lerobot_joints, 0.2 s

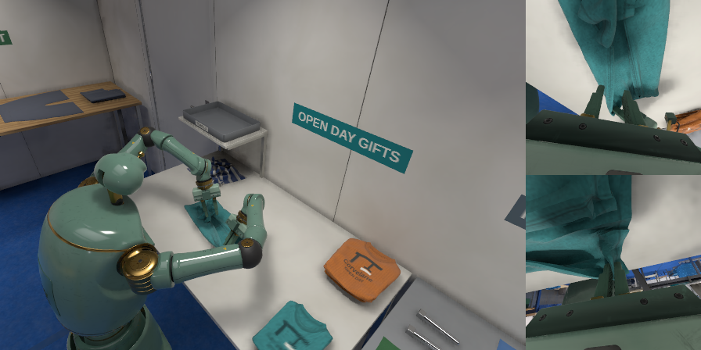R joints 113 33 -100 86 -104 137 5, 473 -174 58, -65 1 -76, -1 -100 0, 6. L joints 136 20 -110 102 141 -65 -33, 501 -21 112, -3 -37 -93, 86 -49 17, 33. Torso joints 154. Base. Camera -7 -887 997, 56 61 -56, 76 -65 5
{"right_j1.pos": 113.2, "right_j2.pos": 32.6, "right_j3.pos": -99.6, "right_j4.pos": 85.9, "right_j5.pos": -104.2, "right_j6.pos": 136.8, "right_j7.pos": 4.9, "right_grip.pos": 5, "left_j1.pos": 136.3, "left_j2.pos": 19.9, "left_j3.pos": -110.0, "left_j4.pos": 102.0, "left_j5.pos": 140.8, "left_j6.pos": -65.2, "left_j7.pos": -32.8, "left_grip.pos": 30, "t1.pos": 153.7, "forward.pos": 0.0, "left.pos": 0.0, "turn_left.pos": 0.0}

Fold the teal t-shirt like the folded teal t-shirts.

{"right_j1.pos": 112.8, "right_j2.pos": 32.7, "right_j3.pos": -99.6, "right_j4.pos": 86.0, "right_j5.pos": -104.2, "right_j6.pos": 136.6, "right_j7.pos": 5.0, "right_grip.pos": 7, "left_j1.pos": 137.4, "left_j2.pos": 19.0, "left_j3.pos": -111.9, "left_j4.pos": 104.7, "left_j5.pos": 137.8, "left_j6.pos": -57.7, "left_j7.pos": -24.3, "left_grip.pos": 30, "t1.pos": 155.8, "forward.pos": 0.0, "left.pos": 0.1, "turn_left.pos": 0.0}
